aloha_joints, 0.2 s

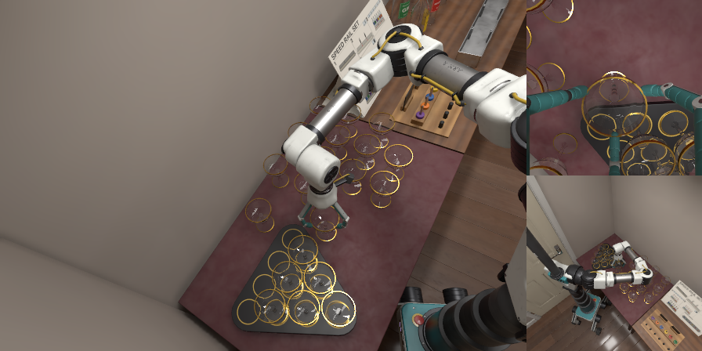R joints 70 66 -85 113 -104 81 141, 410 -262 140, 0 0 -100, 5 100 0, 80, tips 0 -46 199, 41 23 199, -40 24 199. Torso joints 413. Base. Camera 378 147 1069, 21 -51 -83, -98 -7 -20
[1.216, 1.150, -1.477, 1.976, -1.813, 1.407, 2.458, 0.46, 0.000, -0.046, 0.199, 0.041, 0.023, 0.199, -0.040, 0.024, 0.199, 0.413, 0.000, 0.000, 0.000]

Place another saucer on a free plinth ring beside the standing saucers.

[1.292, 1.172, -1.418, 2.017, -1.729, 1.514, 2.456, 0.38, 0.000, -0.031, 0.197, 0.019, 0.011, 0.196, -0.019, 0.012, 0.196, 0.413, 0.000, 0.000, 0.000]
